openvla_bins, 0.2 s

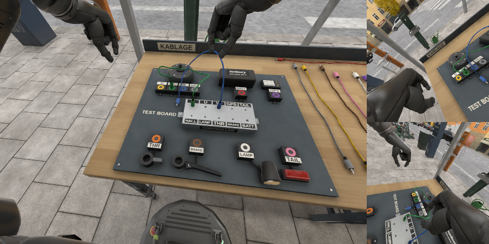R 88 -186 365, -21 69 69, -61 -64 46, 9, tips 15 29 125, 15 64 125, 6 43 75, -10 40 67, -21 39 60. L -201 -194 401, 3 57 82, -13 82 -56, 10, tips 15 -29 124, 15 -64 125, 6 -43 74, -10 -40 66, -22 -39 60. Base. Camera 418, -2 -57 -82

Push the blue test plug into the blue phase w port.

106 128 135 138 112 91 26 128 128 128 128 128 128 128 128 128 128 128 128 128 128 128 126 129 127 127 127 127 26 128 128 128 128 128 128 128 128 128 128 128 128 128 128 128 128 128 128
